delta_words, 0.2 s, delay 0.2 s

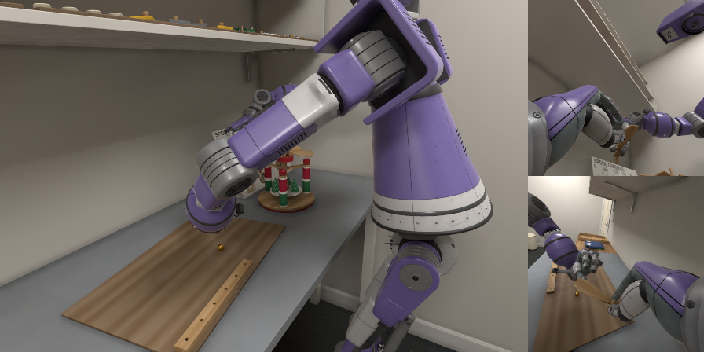R -94 266 1006, 3 91 -42, -88 -18 -44, 1, tips 15 35 124, 16 57 125, 7 45 62, -10 42 56. L -91 255 912, 46 -9 88, 32 95 -7, 18, tips 15 -31 124, 24 -63 125, 6 -63 125, -10 -40 66. Base. Camera 501, -1 33 94, 100 4 0

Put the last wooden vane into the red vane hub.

R right 54 up 29 away 31 tipaway 8 cw 3 close 1t501510497i501491497m500499501r500500500 L left 14 down 15 near 36 tipnear 14 ccw 3 tipleft 3 open 14t500507500i500493500m500494500r500499499 B500500500
